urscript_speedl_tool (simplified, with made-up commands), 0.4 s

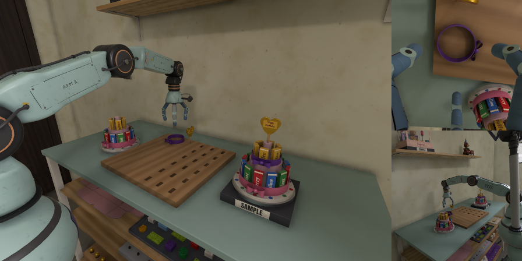R -109 293 974, -1 100 -1, -83 -1 -56, 106, tips 0 -61 147, 53 31 146, -53 31 147. Base. Camera 1286, 0 34 94, 100 0 0

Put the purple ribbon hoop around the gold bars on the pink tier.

speedl(in_tool([0.001, -0.001, 0.074, 0.00, 0.00, 0.00]), a=5)
rq_move(64)
set_thumb([0.000, 0.000, 0.000])
set_index([0.000, 0.000, 0.000])
set_middle([0.000, 0.000, 0.000])
set_base([0.000, 0.000, 0.000])
